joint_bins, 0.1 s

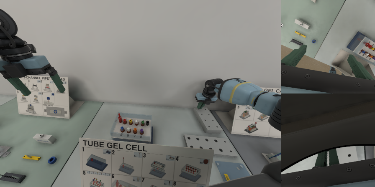R joints 102 55 -100 57 -87 70 -161, 574 -532 906, 10 -4 -99, -28 -96 1, 7. L joints 129 47 -87 87 -76 109 -137, 504 298 1201, 0 0 -100, 0 -100 0, 110. Torso joints 472. Base. Camera 155 -15 1406, 79 -13 -60, -17 -99 0

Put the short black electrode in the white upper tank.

129 129 128 129 128 129 128 1 128 128 128 128 128 128 128 255 128 128 128 128
